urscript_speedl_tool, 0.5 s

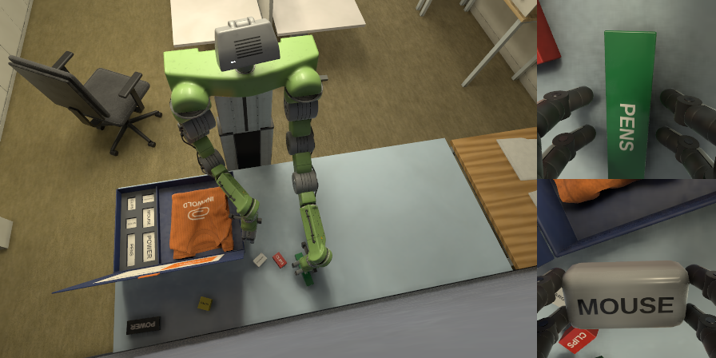R -52 1334 362, 1 100 -9, 13 8 99, 95, tips 18 -56 147, 18 55 147, -18 55 146, -18 -56 147. L 201 1429 206, -14 99 -4, 94 14 32, 54, tips 18 35 147, 18 -35 147, -18 -35 147, -18 35 147. Base. Camera 1459, 2 91 42, 100 -2 0

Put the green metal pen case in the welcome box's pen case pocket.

speedl(in_tool([0.000, 0.000, 0.000, 0.00, 0.00, 0.00]), a=5) # right
rq_move(94) # right
set_thumb([0.000, 0.000, 0.000]) # right
set_index([0.000, 0.000, 0.000]) # right
set_middle([0.000, 0.000, 0.000]) # right
set_ring([0.000, 0.000, 0.000]) # right
speedl(in_tool([0.000, 0.002, 0.010, 0.00, 0.00, 0.00]), a=5) # left
rq_move(146) # left
set_thumb([0.000, 0.000, 0.000]) # left
set_index([0.000, 0.000, 0.000]) # left
set_middle([0.000, 0.000, 0.000]) # left
set_ring([0.000, 0.000, 0.000]) # left
set_base([0.000, 0.000, 0.000])
